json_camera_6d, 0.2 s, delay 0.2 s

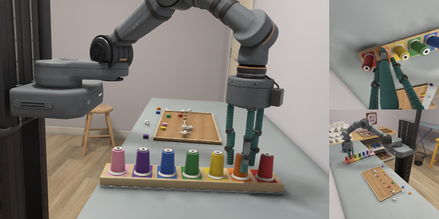R 181 122 725, -4 98 22, -89 6 -45, 42. Base. Camera 335, 5 -97 -22
{"arm": {"position": [0.181, 0.122, 0.725], "rotation": [0.449, 0.212, -0.868, -0.893, 0.058, -0.447], "gripper": 0.042}, "base": [0.000, 0.000, 0.000]}

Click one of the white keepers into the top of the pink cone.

{"arm": {"position": [0.182, 0.112, 0.723], "rotation": [0.450, 0.212, -0.867, -0.892, 0.059, -0.449], "gripper": 0.042}, "base": [0.000, 0.000, 0.000]}
